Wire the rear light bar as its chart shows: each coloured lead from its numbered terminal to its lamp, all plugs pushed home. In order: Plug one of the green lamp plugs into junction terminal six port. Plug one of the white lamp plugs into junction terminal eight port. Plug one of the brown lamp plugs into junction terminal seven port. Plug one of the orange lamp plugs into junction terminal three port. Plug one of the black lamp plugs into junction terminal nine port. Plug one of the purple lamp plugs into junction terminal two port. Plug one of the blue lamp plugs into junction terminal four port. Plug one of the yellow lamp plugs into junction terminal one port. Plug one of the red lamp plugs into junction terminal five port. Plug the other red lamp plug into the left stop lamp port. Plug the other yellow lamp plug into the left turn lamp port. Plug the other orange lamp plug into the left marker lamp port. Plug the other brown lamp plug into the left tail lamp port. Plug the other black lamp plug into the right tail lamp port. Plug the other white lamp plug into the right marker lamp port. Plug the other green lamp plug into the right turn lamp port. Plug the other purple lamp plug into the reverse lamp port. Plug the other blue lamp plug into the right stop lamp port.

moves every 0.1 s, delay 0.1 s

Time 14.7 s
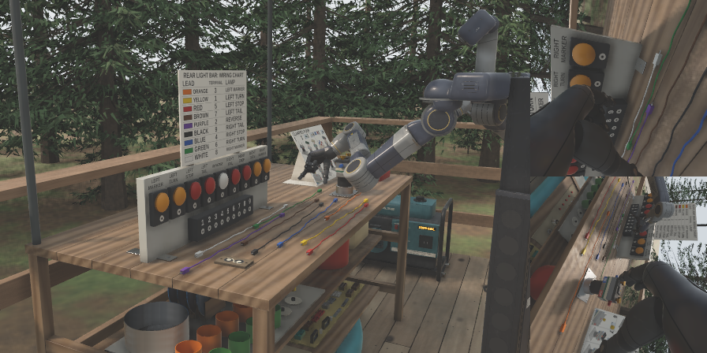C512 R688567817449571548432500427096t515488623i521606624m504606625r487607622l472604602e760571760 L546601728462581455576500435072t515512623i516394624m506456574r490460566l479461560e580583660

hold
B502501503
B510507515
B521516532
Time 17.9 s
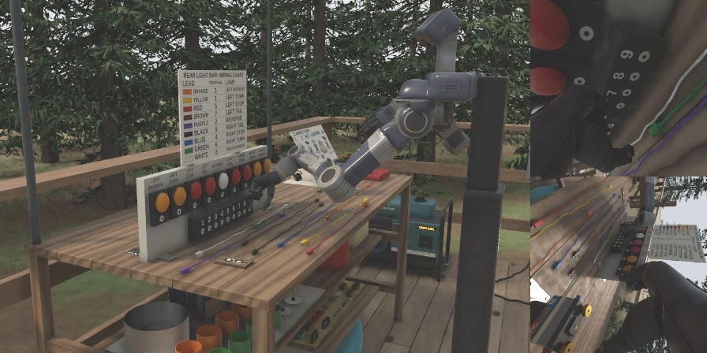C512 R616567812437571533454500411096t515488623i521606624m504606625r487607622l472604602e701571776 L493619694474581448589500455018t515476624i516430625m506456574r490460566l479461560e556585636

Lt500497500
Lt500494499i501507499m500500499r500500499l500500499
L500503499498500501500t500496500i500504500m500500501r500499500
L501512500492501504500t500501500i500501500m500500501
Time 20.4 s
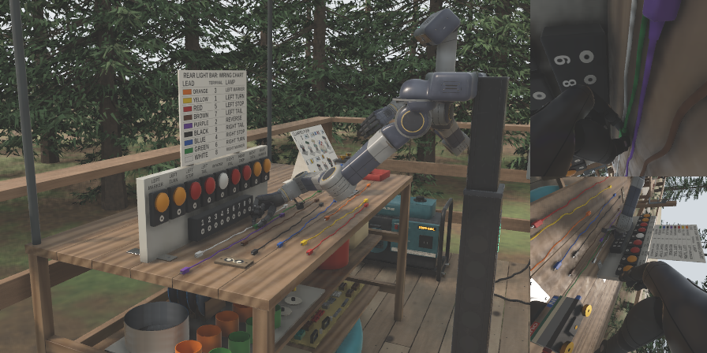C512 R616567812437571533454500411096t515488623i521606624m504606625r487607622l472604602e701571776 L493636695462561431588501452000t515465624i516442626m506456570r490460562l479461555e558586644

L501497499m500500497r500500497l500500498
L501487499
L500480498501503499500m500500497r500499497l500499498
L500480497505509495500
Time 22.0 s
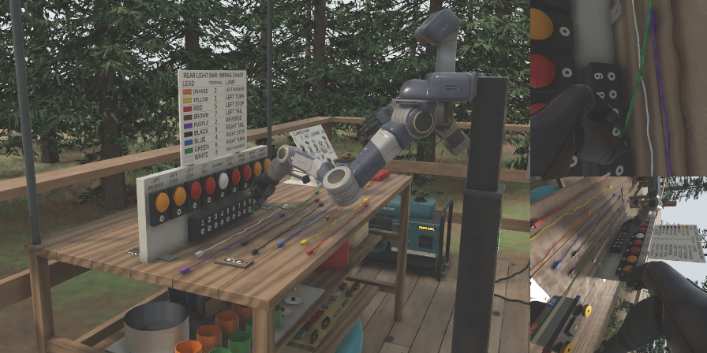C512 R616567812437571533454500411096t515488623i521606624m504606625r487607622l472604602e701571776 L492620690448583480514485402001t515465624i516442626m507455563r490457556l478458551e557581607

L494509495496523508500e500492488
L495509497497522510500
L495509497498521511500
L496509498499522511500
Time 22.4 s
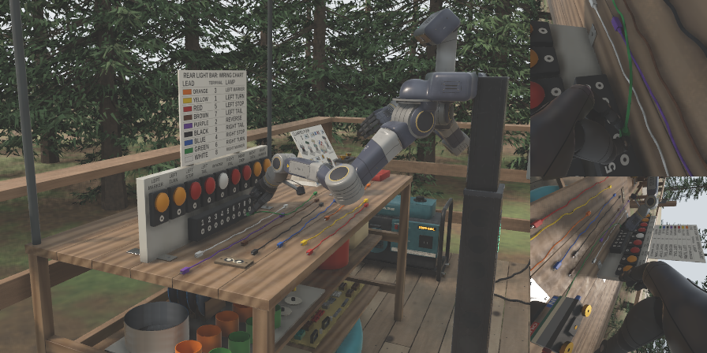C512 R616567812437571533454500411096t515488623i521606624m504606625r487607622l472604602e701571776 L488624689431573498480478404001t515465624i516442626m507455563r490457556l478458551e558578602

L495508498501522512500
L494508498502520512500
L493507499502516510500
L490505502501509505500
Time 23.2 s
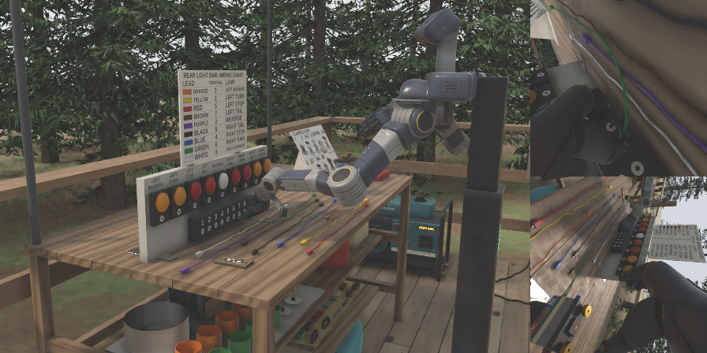C512 R616567812437571533454500411096t515488623i521606624m504606625r487607622l472604602e701571776 L482628691423560522456474414001t515465624i516442626m507455563r490457556l478458551e559579601

hold
hold
L497500501
L494500503500501500500
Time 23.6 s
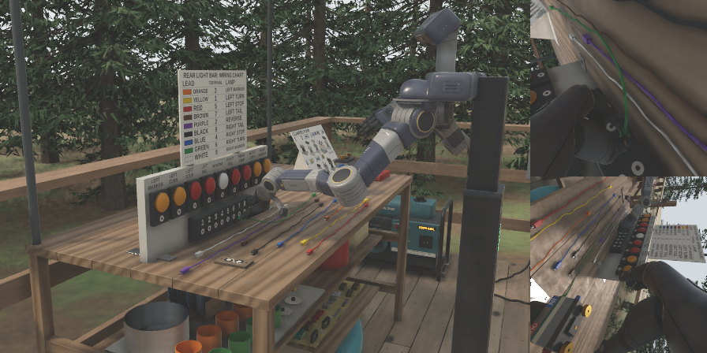C512 R616567812437571533454500411096t515488623i521606624m504606625r487607622l472604602e701571776 L482628691423560522456474414001t515465624i516442626m507455563r490457556l478458551e558579602

L493499503
L494499503
L496499501
hold
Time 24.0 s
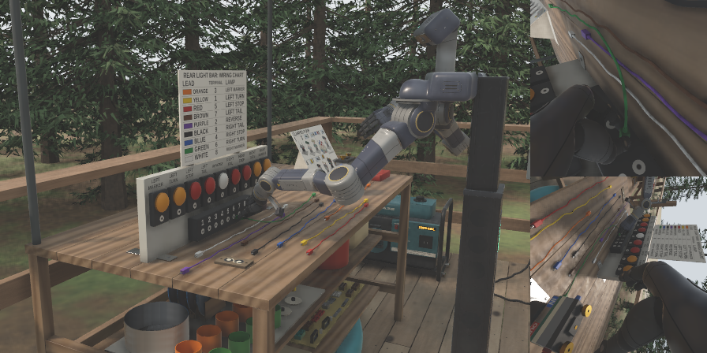C512 R616567812437571533454500411096t515488623i521606624m504606625r487607622l472604602e701571776 L479628692423560523455474415001t516465624i516442626m507455563r490457556l478458551e557579604

hold
hold
Lt501482494i503519493
L499500499t502472488i505527487r500500501
L497499500t503469486i506530485
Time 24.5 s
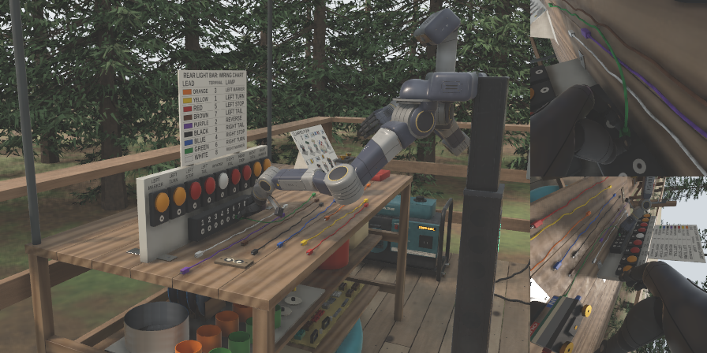C512 R616567812437571533454500411096t515488623i521606624m504606625r487607622l472604602e701571776 L479628692423560523455474415001t516464624i516442626m507455563r490457556l478458551e557579604

L496499500i506531484
L495499500500500501500r500500499
L494499500
hold
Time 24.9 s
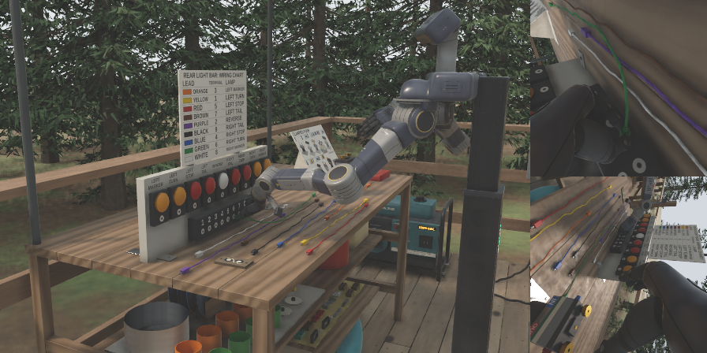C512 R616567812437571533454500411096t515488623i521606624m504606625r487607622l472604602e701571776 L478628693423560523455474415000t516464624i516442626m507455563r490457556l478458551e556579605

hold
L495499500
hold
L494498500
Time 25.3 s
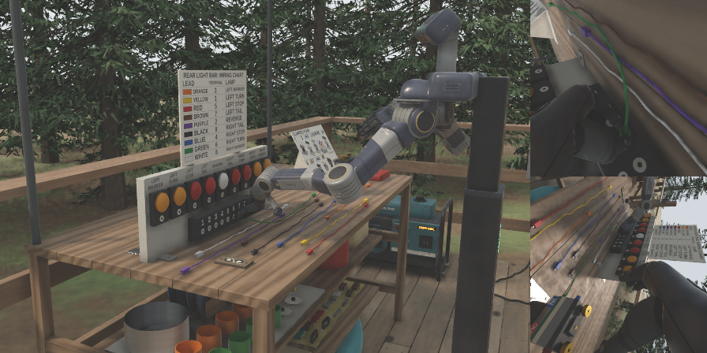C512 R616567812437571533454500411096t515488623i521606624m504606625r487607622l472604602e701571776 L478628693423560523455474415000t516464624i516442626m507455563r490457556l478458551e556578606

L492498500
L491499500
L491499500
L491499500
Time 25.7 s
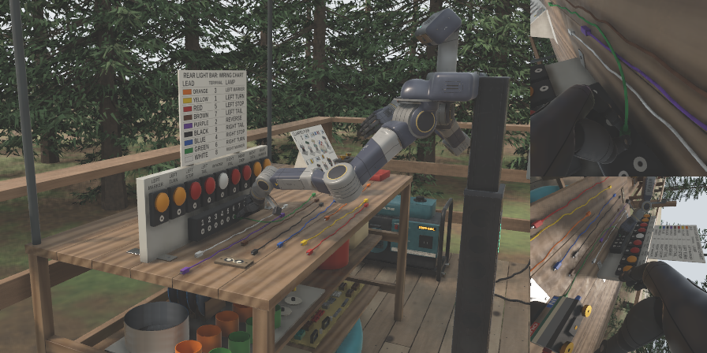C512 R616567812437571533454500411096t515488623i521606624m504606625r487607622l472604602e701571776 L477627693423560523454474415000t516463624i517442626m507455563r490457556l478458551e555578607

L492499500
L492499500t501471487
hold
L492499500
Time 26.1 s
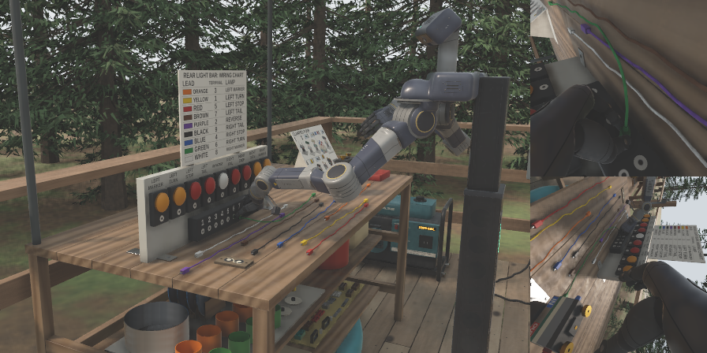C512 R616567812437570533454500411096t515488623i521606624m504606625r487607622l472604602e701571776 L477627693423560523454474415000t516464624i517442626m507455563r490457556l478458551e555578607

hold
Lt500477491i503524489
L497499499t500492497i501509497e498497498
L501500499t500501500i499499500
L502500499t500502500i498498500
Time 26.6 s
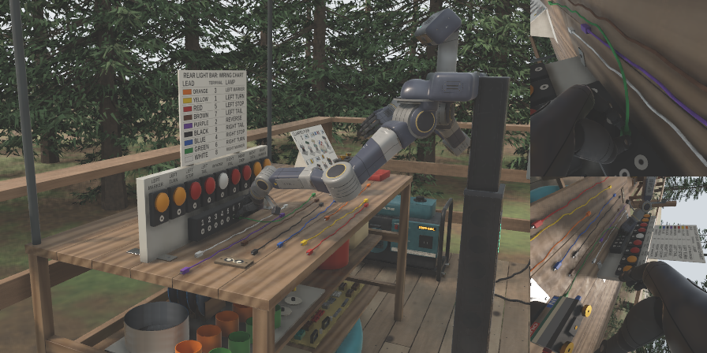C512 R616567812437571533454500411096t515488623i521606624m504606625r487607622l472604602e701571776 L477627693423559523455474415002t516465624i517441626m507455563r490457556l478458551e555577606

Lt500503500i499497500
Lt500504500i500496500
Lt499507500i499493499m500502503r500500503l501502502
Li499495499m500503505r500501504l501503503
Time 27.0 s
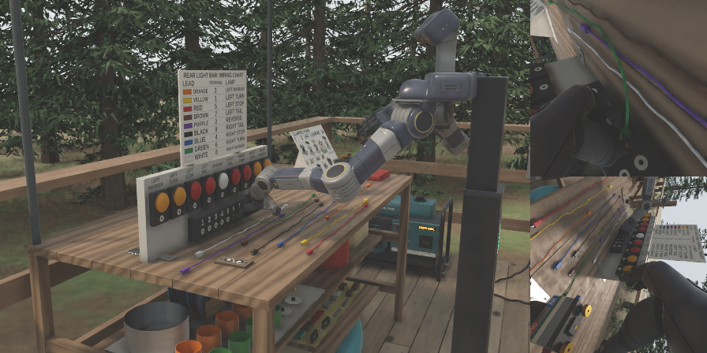C512 R616567812437571533454500411096t515488623i521606624m504606625r487607622l472604602e701571776 L477627693423559523455474415008t516469624i516437626m507456563r490457556l478459551e555577605

L501500498t499503500m500501507r500502507l501502506
L501500498i499499500m500498505r500501504l500501505
L503498497500499500500m500498505r499499504
L506496496m500500504r500500502l500500503
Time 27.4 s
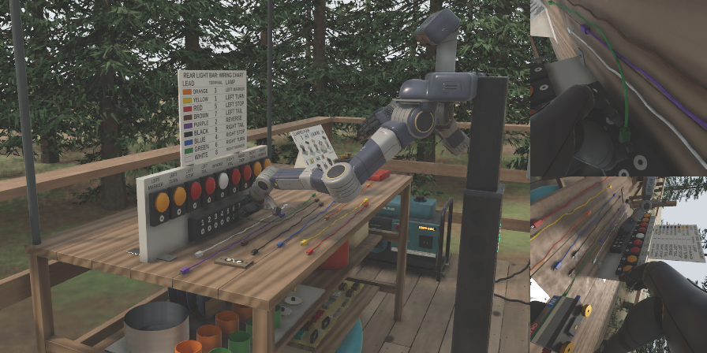C512 R616567812437571533454500411096t515488623i521606624m504606625r487607622l472604602e701571776 L477627693423559522455474414013t515473624i515433625m507456571r490459563l479461557e555578605

L510491494r500500502
L514487492501499499500
L518482489504494497500m499500501r500501501
L519479485507488496500r500501501
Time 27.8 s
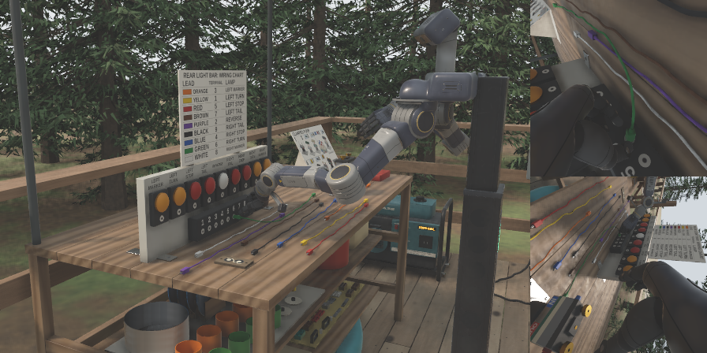C512 R616567812437571533454500411096t515488623i521606624m504606625r487607622l472604602e701571776 L483622689423560521459477412013t515473624i515433625m507457573r490459565l479461559e559578598

L511482473509484495500e521505477
L500486461511481494500e526508478
L490492456512479495500r500500501e527512484
L484497456511478496500e524513491
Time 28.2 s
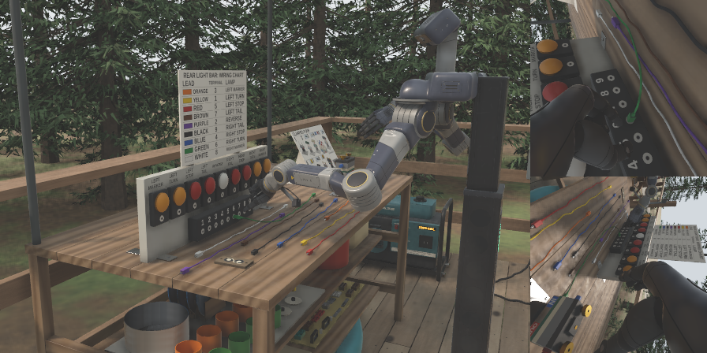C512 R616567812437571533454500411096t515488623i521606624m504606625r487607622l472604602e701571776 L484616674424564509484494402013t515473624i515433625m506457574r490460566l479461559e570581589

L481499458510477496500e520514497
L482500459508476497500e518515502
L482500461506476498500
L482499463505476498500
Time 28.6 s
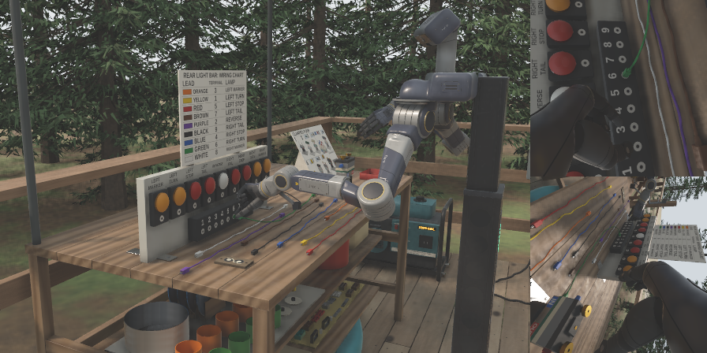C512 R616567812437571533454500411096t515488623i521606624m504606625r487607622l472604602e701571776 L476616656427568491519507402013t515473624i515433625m506457574r490460566l479461559e578588589

L482500465504476497500
L482500467503475497500
L481501469503475496500
L479502471502475496500
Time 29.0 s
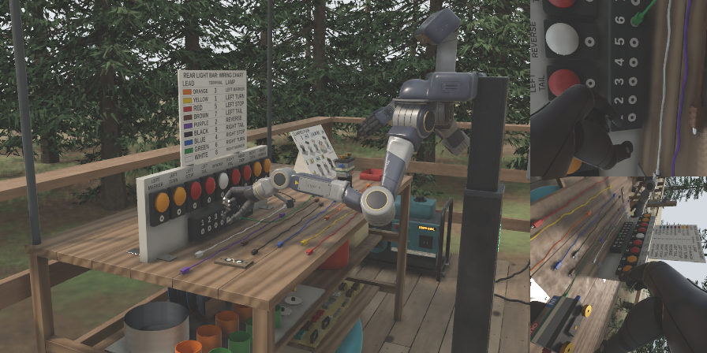C512 R616567812437571533454500411096t515488623i521606624m504606625r487607622l472604602e701571776 L466617639441573467558510419013t515473624i515433625m506457574r490460566l479461559e578593597

L477502473501476495500
L476502474501476494500
L475502476501476494500
L474503479500476494500
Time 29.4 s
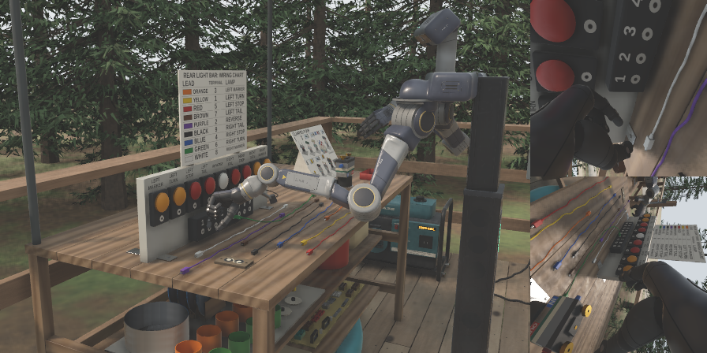C512 R616567812437571533454500411096t515488623i521606624m504606625r487607622l472604602e701571776 L458618628460578452581506441013t515473624i515433625m506457574r490460566l479461559e568590604

L476502482500478494500
L480501485501482495500
L489500491501490498500
hold
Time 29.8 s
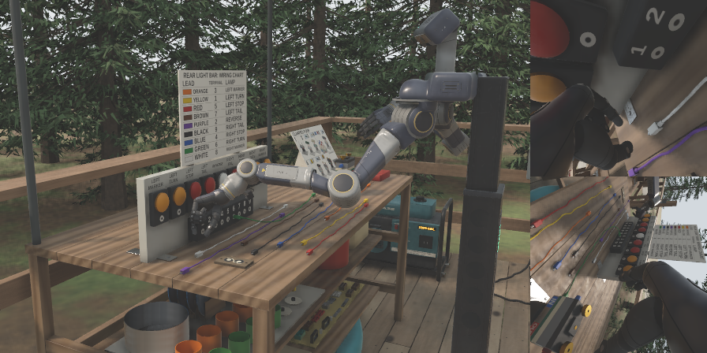C512 R616567812437571533454500411096t515488623i521606624m504606625r487607622l472604602e701571776 L450620621479581445593500464013t515473624i515433625m506457574r490460566l479461560e557582610

hold
hold
hold
hold
hold
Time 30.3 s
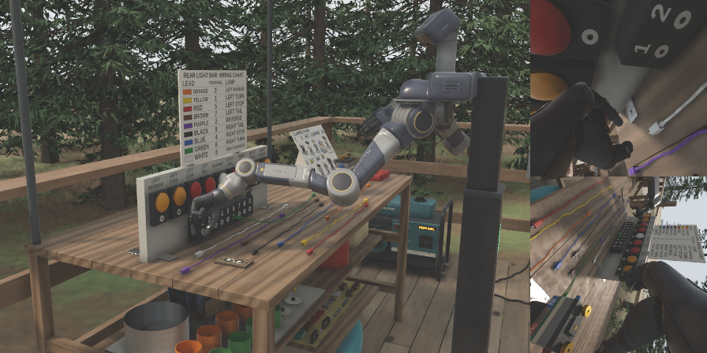C512 R616567812437571533454500411096t515488623i521606624m504606625r487607622l472604602e701571776 L450620621479581445593500464013t515473624i515433625m506457574r490460566l479461560e557582610

L500499501
hold
hold
hold
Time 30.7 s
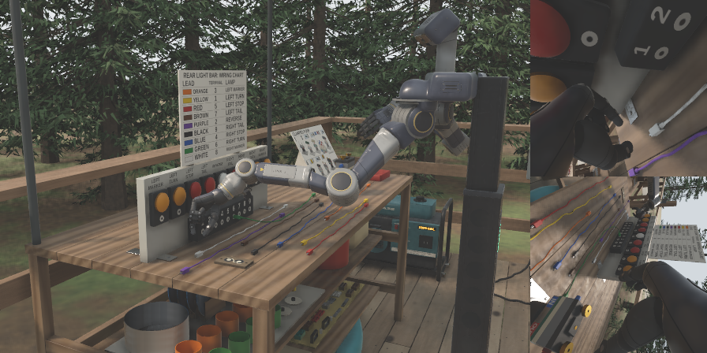C512 R616567812437571533454500411096t515488623i521606624m504606625r487607622l472604602e701571776 L450620622479581445593500464013t515473624i515433625m506457574r490460566l479461560e557582611

L502508499494504502500
L503517500488508505500e509509496
L503522501486510507500
L503521501487510507500
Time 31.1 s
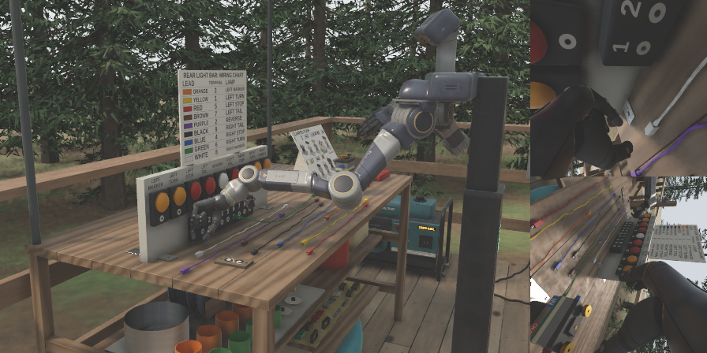C512 R616567812437571533454500411096t515488623i521606624m504606625r487607622l472604602e701571776 L450626622466569436589500454013t515473624i515433625m506457574r490460566l479461560e560586609

L503522500490508505500
L503522500493505503500t500497500i500504500
L502519500497503501500t500497499i500503499r500500499
L501515500t500492498i501508498m500500498r500500498l500500498
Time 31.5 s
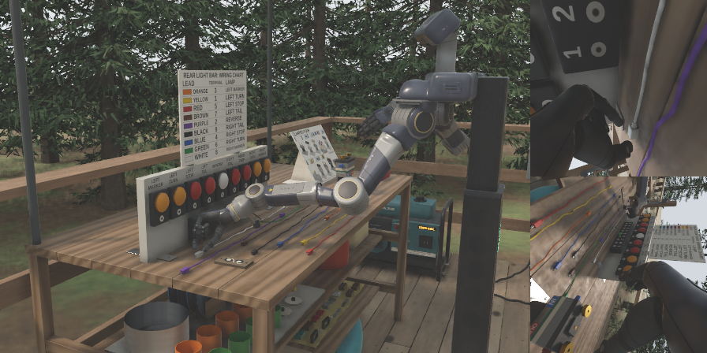C512 R616567812437571533454500411096t515488623i521606624m504606625r487607622l472604602e701571776 L450634622459562433585499448010t515471624i515435625m506457574r490460566l479461559e563589610

L501507499t500499500i500501500m500499500r499500500l501500500
Lt500495499i500505499m500500499r500500499l500500499
Lt501492498i501508498m500500497r500500497l500500498
Lt501494498i501507498l501500497
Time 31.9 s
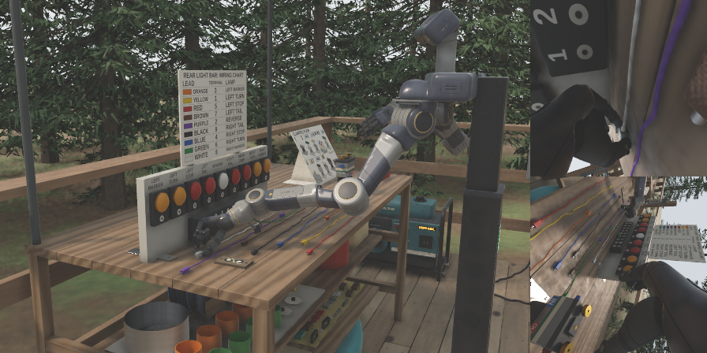C512 R616567812437571533454500411096t515488623i521606624m504606625r487607622l472604602e701571776 L450636622459562433585499448002t515466623i516440624m506457572r490460564l479461558e563589611

Lt500492498i501508498m500500497r500500497
Lt500491497i501509497m500500497r500500497l501499498
Lm500500497l500500498
Lt501490497i501510497m500500497r500500497l500500498
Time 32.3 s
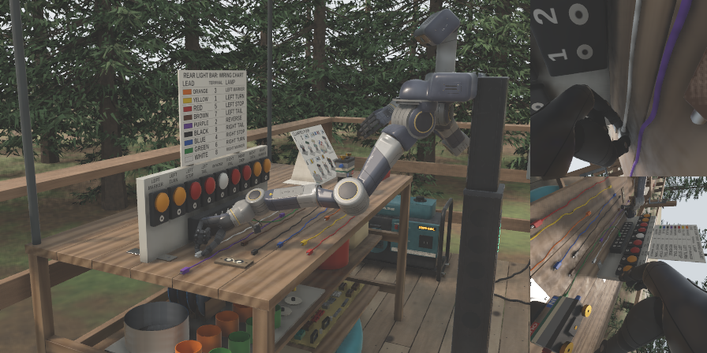C512 R616567812437571533454500411096t515488623i521606624m504606625r487607622l472604602e701571776 L450636622459562433585499448001t515465623i516441624m506457568r490460561l479460555e563589611

Lm500500497r500499497l500500498
Lm500500497l500499498
L500498499t502487496i502512496r500499498l500499498
L500490499t502484495i503516494m500499498
L501478500500501500500t502483494r500499498l500499499
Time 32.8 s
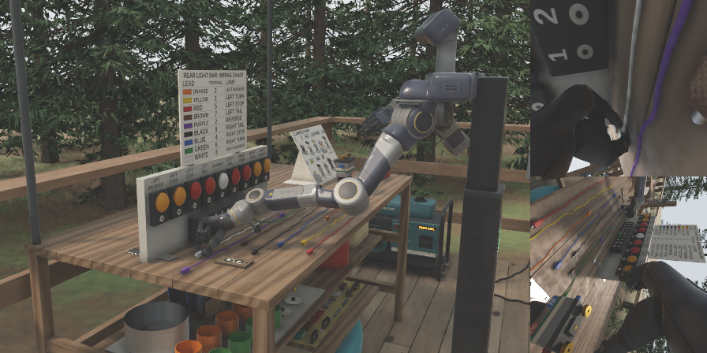C512 R616567812437571533454500411096t515488623i521606624m504606625r487607622l472604602e701571776 L450635622459562433585499448000t515464623i516442624m506456564r490459557l479460552e563589611

L504465503501508498500t502483494i503517493l500499499
L509459509502515496500t502482494m500499499r499499499e505492475
L519468525503520494500r499499499e506492476
L528483541503523492500
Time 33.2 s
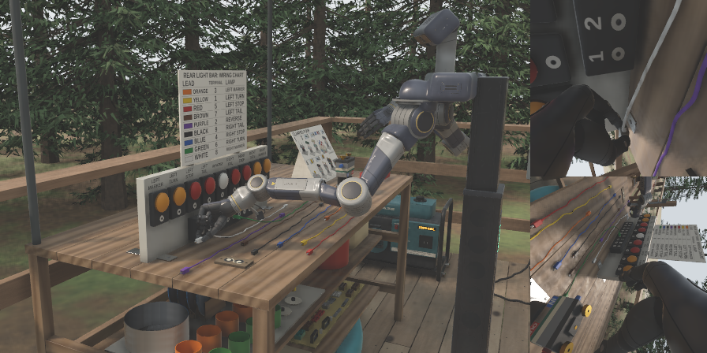C512 R616567812437571533454500411096t515488623i521606624m504606625r487607622l472604602e701571776 L453621625452565441576497435001t515464623i516442624m506455563r490458556l478459551e566587602

L533493549501524492500
L534498550500524492500
L534500551499524493500
L533500550497524495500e496495496
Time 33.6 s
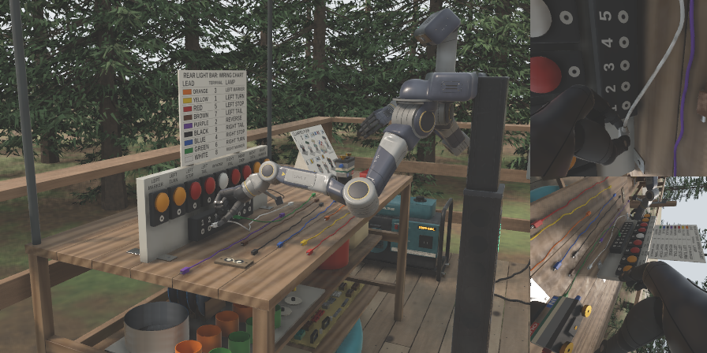C512 R616567812437571533454500411096t515488623i521606624m504606625r487607622l472604602e701571776 L468618650441572463544490411001t515464624i516442624m506455563r490457556l478459551e568587598

L534501550496525497500e494494497
L534501550496525498500e493494500
L533500550496525500500
L533501549496525502500
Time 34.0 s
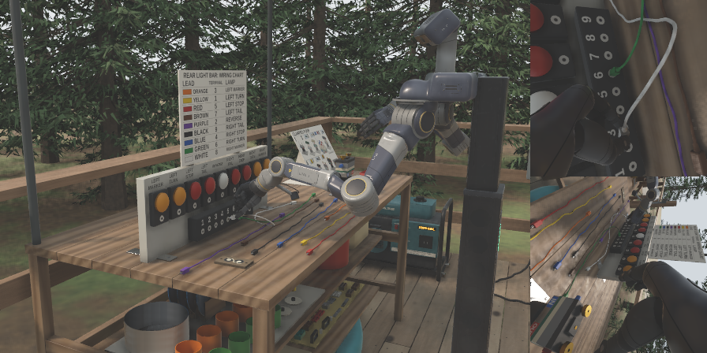C512 R616567812437571533454500411096t515488623i521606624m504606625r487607622l472604602e701571776 L482619673432571482508483402001t515464624i516442624m506455563r490457556l478459551e566585598

L532501547496524504500
L529502546497524506500
L524507545498524506500
L518513543499523506500e485492512
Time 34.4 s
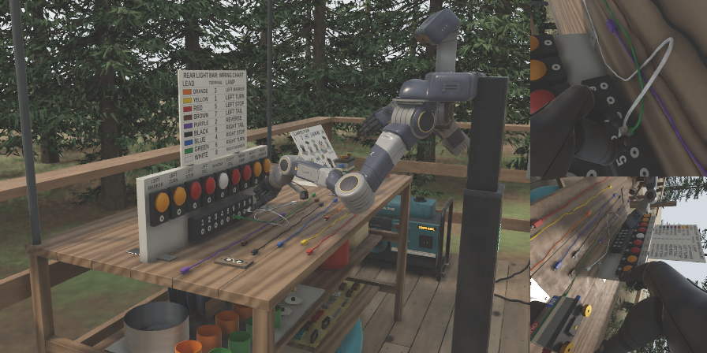C512 R616567812437571533454500411096t515488623i521606624m504606625r487607622l472604602e701571776 L493620692425566502478477405001t515464624i516442624m506455563r490457556l478459551e562584602

L506518534500519505500
L495519523500515504500t504482493
L489513514501508503500
L490507508
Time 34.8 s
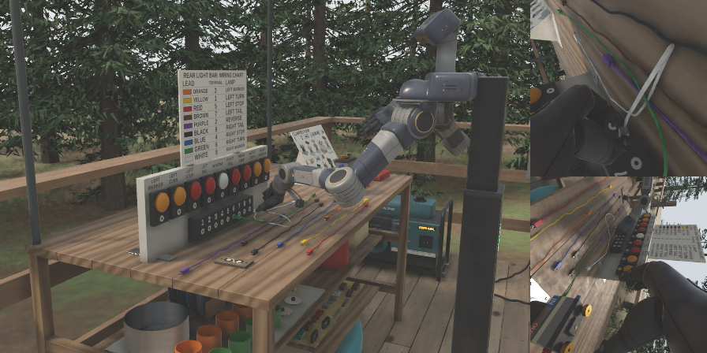C512 R616567812437571533454500411096t515488623i521606624m504606625r487607622l472604602e701571776 L494627706423560521456474414001t516464624i516442624m506455563r490457556l478459551e556580608

L494502503
L498499500500500500500
hold
hold
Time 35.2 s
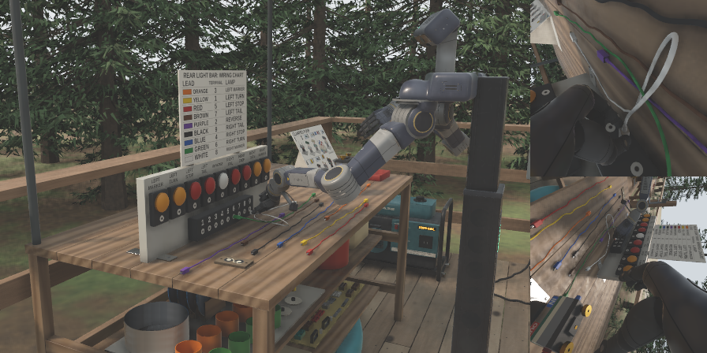C512 R616567812437571533454500411096t515488623i521606624m504606625r487607622l472604602e701571776 L492628708423560522456474414001t516464624i516442624m506455563r490457556l478459551e555580609

hold
L501500499
hold
L502500498
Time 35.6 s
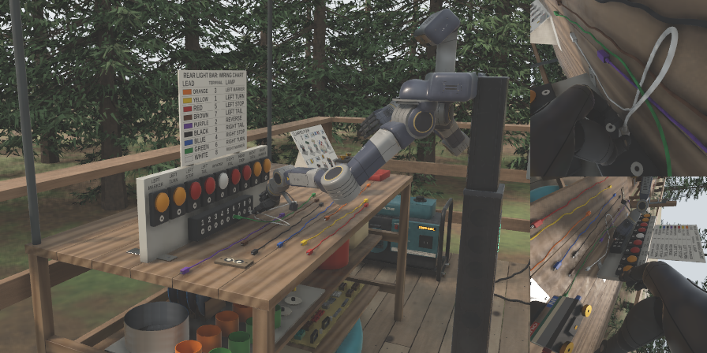C512 R616567812437571533454500411096t515488623i521606624m504606625r487607622l472604602e701571776 L492628708423560522456474414001t516464624i516442624m506455563r490457556l478459551e555580609

hold
hold
hold
L496499501
L492498504
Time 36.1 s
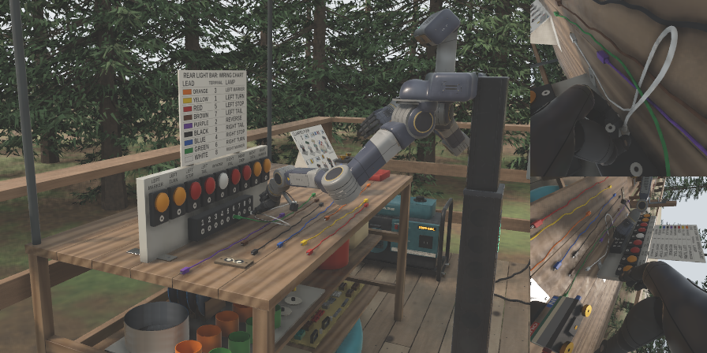C512 R616567812437571533454500411096t515488623i521606624m504606625r487607622l472604602e701571776 L492628708423560522456474414001t516464624i516442624m506455563r490457556l478459551e555580610

L491498504500501501500
L493499503
L496500501
hold
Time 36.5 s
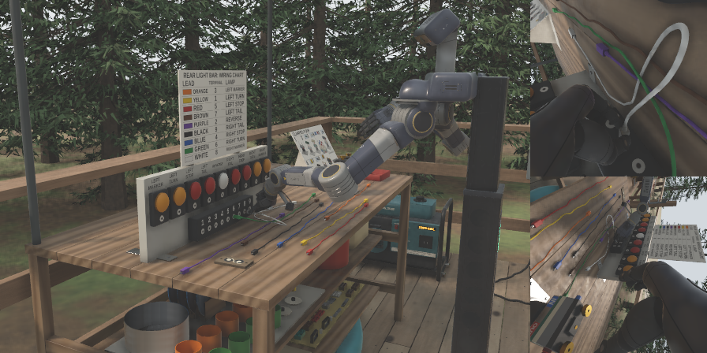C512 R616567812437571533454500411096t515488623i521606624m504606625r487607622l472604602e701571776 L488628710423559522455474415001t517464624i516442624m506455563r490457556l478459551e553579612

Lt501482493
hold
hold
hold
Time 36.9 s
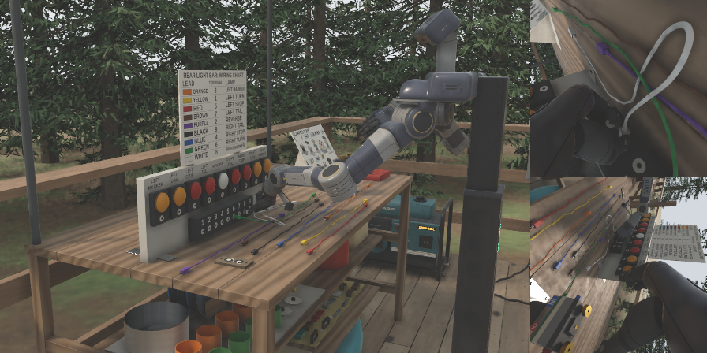C512 R616567812437571533454500411096t515488623i521606624m504606625r487607622l472604602e701571776 L488628710423559522455474415001t517464623i516442624m506455563r490457556l478459551e553579612

L500499499t502476489i504524489
L499499499t502474488i505526488
L498499500t503473488i505527487
L497499500t502474488
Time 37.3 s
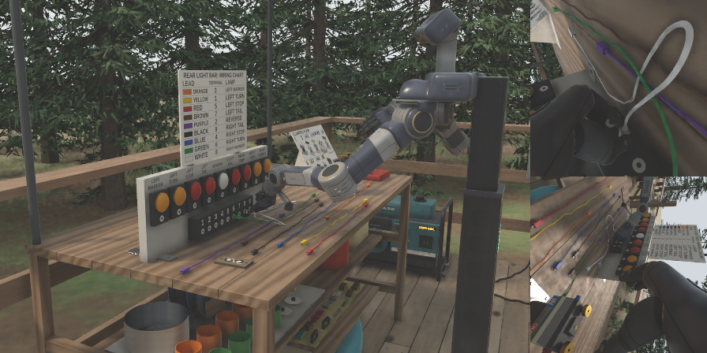C512 R616567812437571533454500411096t515488623i521606624m504606625r487607622l472604602e701571776 L488628710423559522455474415000t516463623i516442624m506455563r490457556l478459551e553578612

L496499500
L495499500
L495499500
hold
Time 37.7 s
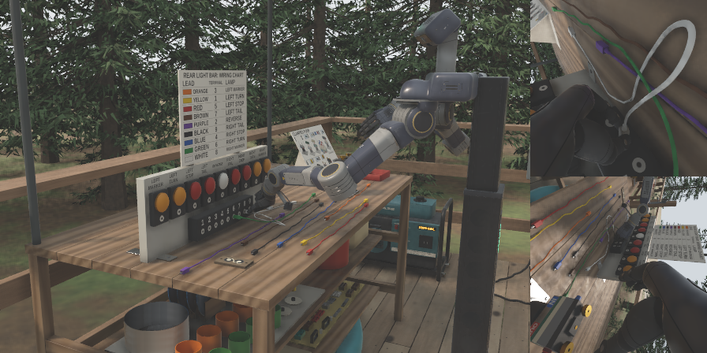C512 R616567812437571533454500411096t515488623i521606624m504606625r487607622l472604602e701571776 L487628710423560523455474415000t516463623i516442624m506455563r490457556l478459551e552578613

hold
L496498499
L495498499
L494498499
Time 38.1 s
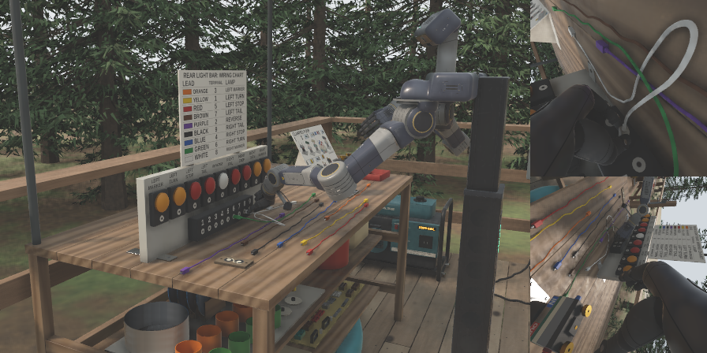C512 R616567812437571533454500411096t515488623i521606624m504606625r487607622l472604602e701571776 L487628710423560523455474415000t517463623i516441624m506455563r490457556l478459551e552578613

L493498499
L491498500
L490498500
L490498500
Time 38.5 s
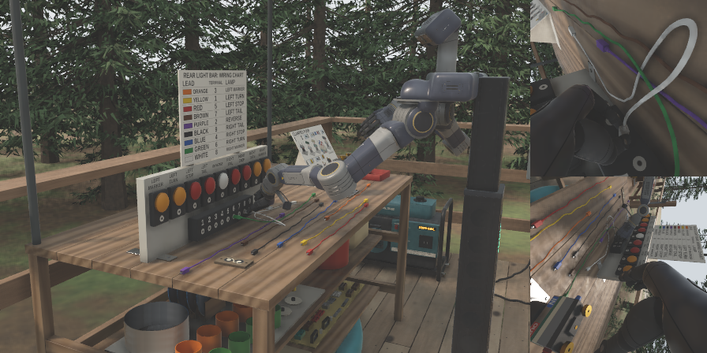C512 R616567812437570533454500411096t515488623i521606624m504606625r487607622l472604602e701571776 L487628711423560523454474415000t517463623i516441624m506455563r490457556l478459551e552578614

L489498500
hold
hold
hold
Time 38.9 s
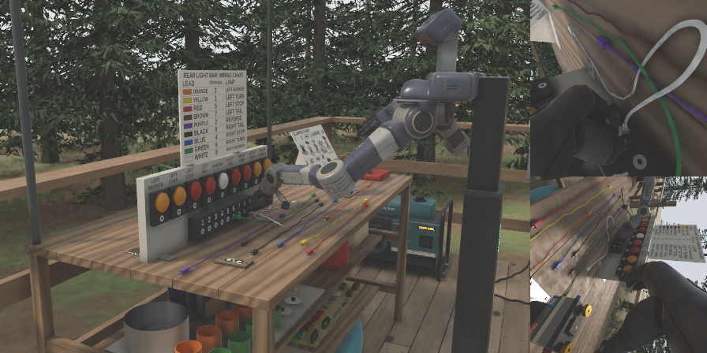C512 R616567812437571533454500411096t515488623i521606624m504606625r487607622l472604602e701571776 L485627711423560523454474415000t517463623i516441624m506455563r490457556l478459551e552577614

hold
L497499499t500487495i503514495
L500499499t500499500i500501500
L501499499t500501500i500499500
Lt500502500i499497500
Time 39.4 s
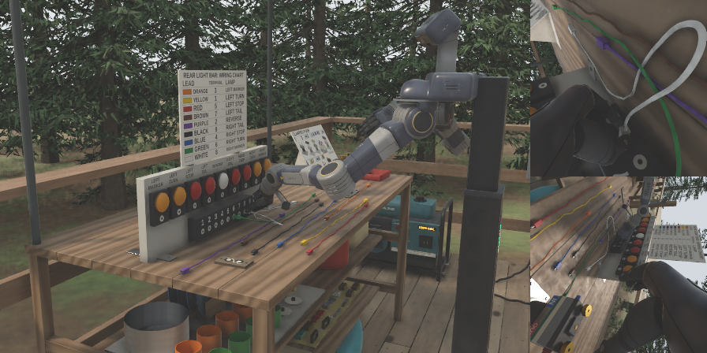C512 R616567812437571533454500411096t515488623i521606624m504606625r487607622l472604602e701571776 L486627711423560523455474415002t517465624i516441625m506455563r490457556l478459551e552578614

Lt500503500i499497500
Lt500504500i499496500
hold
Lt499504500m500500502r500502503l501502502
